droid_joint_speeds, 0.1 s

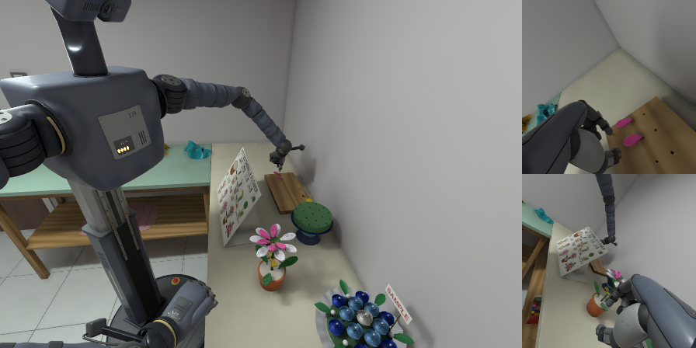R joints 79 61 -114 96 -18 44 70, 441 -181 252, 0 42 -91, 0 91 42, 18, tips 15 24 124, 15 70 125, 6 44 74, -10 40 66, -22 39 59. L joints 67 70 -117 62 68 -65 137, 345 708 126, 0 6 -100, 57 -82 -5, 12, tips 15 -28 124, 15 -66 126, 6 -44 74, -10 -40 66, -21 -39 59. Torso joints 876. Base. Camera 664 -408 802, -30 79 -53, 92 38 5

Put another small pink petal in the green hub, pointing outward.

[0.00, 0.00, 0.00, 0.00, 0.00, 0.00, 0.00, 0.82, 0.000, 0.000, 0.000, 0.000, 0.000, 0.000, 0.000, 0.000, 0.000, 0.000, 0.000, 0.000, 0.000, 0.000, 0.000, -0.21, -0.08, 0.02, -0.23, 0.09, 0.28, -0.10, 0.88, 0.000, 0.000, 0.000, 0.000, 0.000, 0.000, 0.000, 0.000, 0.000, 0.000, 0.000, 0.000, 0.000, 0.000, 0.000, 0.001, 0.000, 0.000, 0.00]
